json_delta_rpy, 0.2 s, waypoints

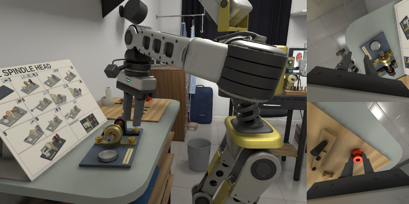R 434 -477 899, -18 19 -97, -71 -70 0, 27. L 352 320 1031, 14 0 -99, 72 -69 10, 37. Base. Camera 216 874 1229, 13 -96 -26, -99 -13 -2

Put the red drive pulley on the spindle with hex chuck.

{"right": {"position": {"x": -1.2, "y": 26.3, "z": 22.3}, "rotation": {"roll": 3.8, "pitch": 2.2, "yaw": -10.8}, "grip": 0.00}, "left": {"position": {"x": 10.7, "y": -39.9, "z": 1.3}, "rotation": {"roll": -9.7, "pitch": 3.7, "yaw": 6.5}, "grip": 0.48}}
